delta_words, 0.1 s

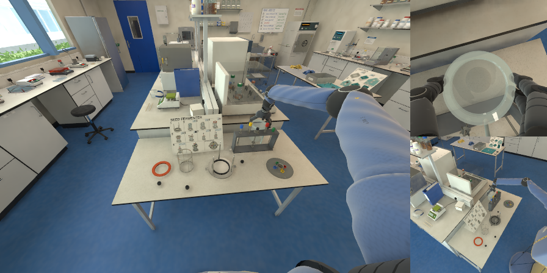R 460 686 964, 7 95 32, 97 1 -24, 129, tips 0 -77 178, 15 75 179, -15 74 179. Base. Camera 1638, 0 65 76, 100 0 0

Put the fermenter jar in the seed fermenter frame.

R down 1 tipaway 0 close 16t500528502i500475502m500476502 B500500500
